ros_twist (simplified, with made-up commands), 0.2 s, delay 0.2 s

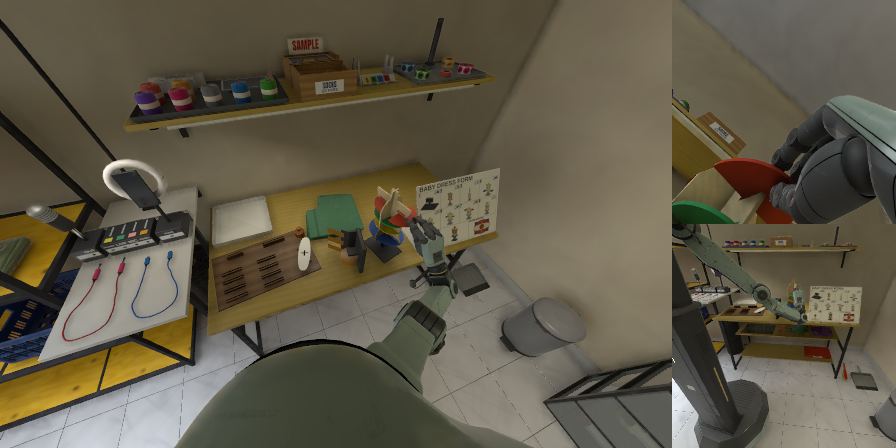R 591 -390 1061, 97 19 16, -18 14 97, 0, tips 18 49 147, 31 67 150, 5 65 150, -14 52 68. Base. Head -11 48. Camera 106 -15 1663, 66 -13 -74, -19 -98 0

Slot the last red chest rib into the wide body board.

twist: {linear: {x: -0.005, y: -0.002, z: 0.004}, angular: {x: -0.01, y: 0.01, z: 0.00}}
gripper: {position: 0.000}
thumb: {thumb_x: 0.000, thumb_y: 0.000, thumb_z: 0.000}
index: {index_x: 0.000, index_y: 0.000, index_z: 0.000}
middle: {middle_x: 0.000, middle_y: 0.000, middle_z: 0.000}
ring: {ring_x: 0.000, ring_y: 0.000, ring_z: 0.000}
cmd_vel: {linear: {x: 0.000, y: 0.000}, angular: {z: 0.00}}
head: {pan: 0.00, tilt: 0.00}
